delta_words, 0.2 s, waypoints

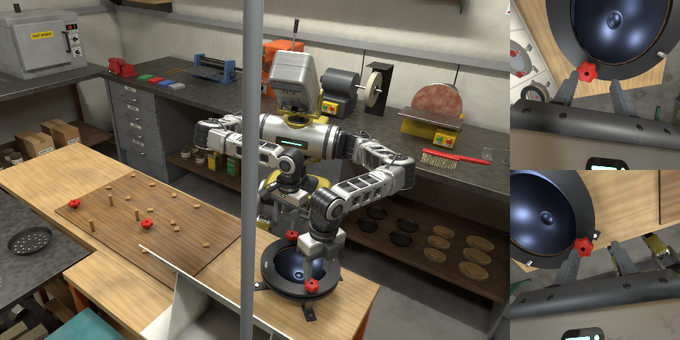R 110 687 866, 1 100 0, -73 0 68, 52. L 175 687 669, 1 100 -1, 87 0 49, 52. Base. Camera 823, 1 51 86, 100 -3 0

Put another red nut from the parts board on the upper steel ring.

R left 11 down 1 away 8 ccw 23 L right 8 away 5 ccw 23 tipleft 1 B500500500
